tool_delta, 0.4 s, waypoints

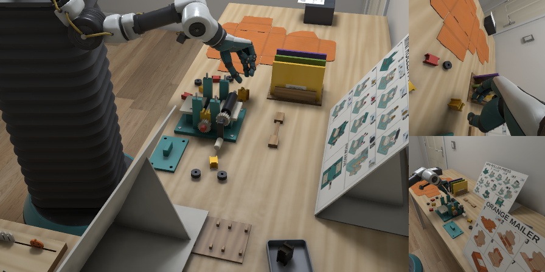R 105 639 1114, 39 87 -32, 63 0 77, 30, tips 15 24 124, 24 69 125, 6 70 125, -10 40 66, -22 39 59. Base. Camera 720, -1 61 79, 100 1 0

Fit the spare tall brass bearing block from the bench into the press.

R505502503500500500499t499500500i500500500m500500500r500500500l500500500 B500500500
